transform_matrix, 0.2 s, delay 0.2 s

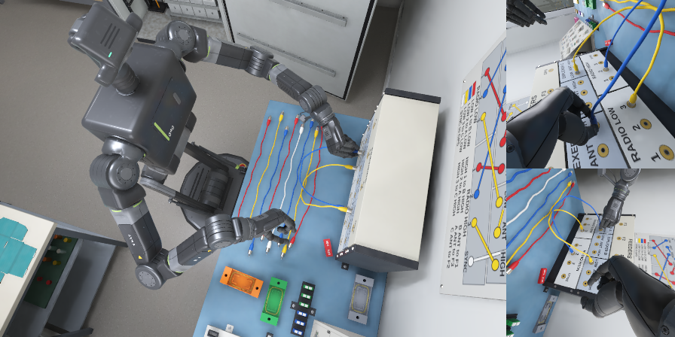R 491 -233 237, 73 -23 -64, 31 95 0, 12, tips 15 28 124, 15 66 125, 6 43 74, -10 40 66, -21 39 59. L 626 98 184, 89 3 -45, -4 100 -1, 1, tips 14 -36 124, 16 -58 126, 7 -45 63, -10 -43 56, -22 -42 51. Base. Camera 529 -346 1150, -21 29 -93, 95 29 -12
right matrix: -0.612 0.305 0.729 0.491 0.199 0.952 -0.232 -0.233 -0.765 0.003 -0.644 0.237; gripper: 0.012; thumb: 0.015 0.028 0.124; index: 0.015 0.066 0.125; middle: 0.006 0.043 0.074; ring: -0.010 0.040 0.066; little: -0.021 0.039 0.059
left matrix: -0.445 -0.040 0.895 0.626 -0.027 0.999 0.031 0.098 -0.895 -0.011 -0.446 0.184; gripper: 0.001; thumb: 0.014 -0.036 0.124; index: 0.016 -0.058 0.126; middle: 0.007 -0.045 0.063; ring: -0.010 -0.043 0.056; little: -0.022 -0.042 0.051
base: 0.000 0.000 0.000

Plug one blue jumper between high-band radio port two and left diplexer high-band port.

right matrix: -0.613 0.305 0.728 0.491 0.198 0.952 -0.232 -0.233 -0.764 0.002 -0.645 0.237; middle: 0.006 0.043 0.075; ring: -0.010 0.040 0.065
left matrix: -0.438 -0.046 0.898 0.641 -0.029 0.999 0.037 0.102 -0.898 -0.010 -0.439 0.186; gripper: 0.000; thumb: 0.019 -0.070 0.106; index: 0.023 -0.024 0.107
